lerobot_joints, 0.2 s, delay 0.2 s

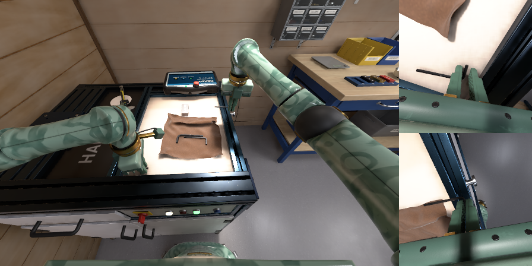R joints 83 11 -53 56 108 -135 89, 626 -138 963, 0 1 -100, -7 -100 -1, 4. L joints 76 51 -76 131 117 -119 43, 370 189 912, 0 0 -100, -97 -25 0, 14. Torso joints 294. Base. Head 0 49. Camera 162 0 1326, 66 0 -75, 0 -100 0
{"right_j1.pos": 83.2, "right_j2.pos": 11.1, "right_j3.pos": -53.3, "right_j4.pos": 55.8, "right_j5.pos": 107.7, "right_j6.pos": -135.1, "right_j7.pos": 88.9, "right_grip.pos": 4, "left_j1.pos": 76.3, "left_j2.pos": 50.5, "left_j3.pos": -75.7, "left_j4.pos": 131.2, "left_j5.pos": 117.2, "left_j6.pos": -119.0, "left_j7.pos": 42.7, "left_grip.pos": 13, "t1.pos": 293.5, "forward.pos": 0.0, "left.pos": 0.0, "turn_left.pos": 0.0, "pan.pos": 0.0, "tilt.pos": 48.7}

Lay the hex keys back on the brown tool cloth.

{"right_j1.pos": 83.2, "right_j2.pos": 11.1, "right_j3.pos": -53.3, "right_j4.pos": 55.7, "right_j5.pos": 107.6, "right_j6.pos": -135.0, "right_j7.pos": 88.8, "right_grip.pos": 6, "left_j1.pos": 76.3, "left_j2.pos": 50.0, "left_j3.pos": -75.9, "left_j4.pos": 130.9, "left_j5.pos": 116.9, "left_j6.pos": -119.0, "left_j7.pos": 42.9, "left_grip.pos": 10, "t1.pos": 293.5, "forward.pos": 0.2, "left.pos": 0.0, "turn_left.pos": 0.0, "pan.pos": 0.1, "tilt.pos": 48.7}
